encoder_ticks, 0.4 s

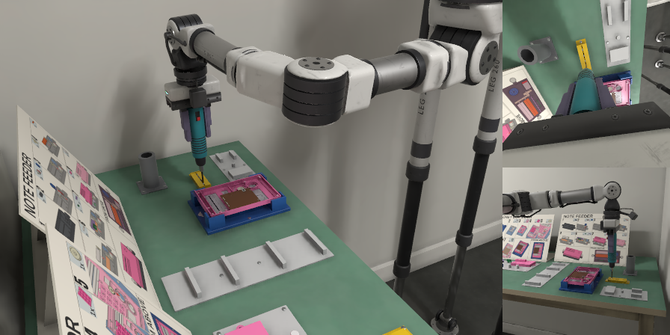R joints -9 91 85 97 88 95 8, 647 -339 144, 0 0 -100, -99 11 0, 35. Torso joints 644. Base. Camera 1020 557 581, -43 -76 -48, -86 51 -5
1951,3082,3011,3148,3052,3130,2141,35,644,0,0,2048

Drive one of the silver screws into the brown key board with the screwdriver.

1951,3090,3003,3146,3044,3136,2141,25,644,0,0,2048
